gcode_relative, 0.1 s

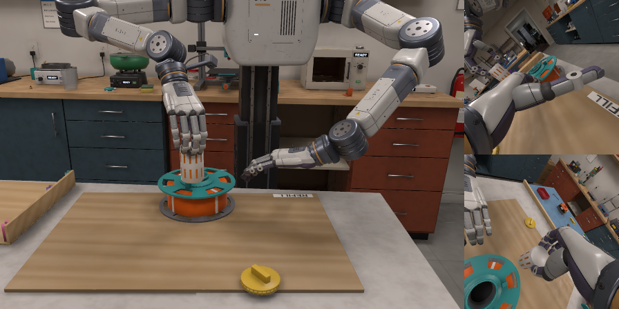R 491 -259 1014, 1 0 -100, 94 34 1, 46, tips 15 16 124, 21 77 125, 4 77 126, -12 70 121, -28 73 109. L 435 -61 880, -14 -35 -93, 35 86 -38, 81, tips 120 -12 55, 21 -107 124, 1 -110 125, -13 -120 116, -34 -118 92. Base. Camera 1322 -275 1280, -94 12 -33, 12 99 1

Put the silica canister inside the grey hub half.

T1 G91 G1 X-23.2 Y2.7 Z-4.0 A0.0 B0.3 C0.2 S30.8
T1 M100 (thumb) 0.8 1.5 0.8
T2 G91 G1 X0.0 Y0.0 Z0.0 A0.0 B0.0 C0.0 S81.7
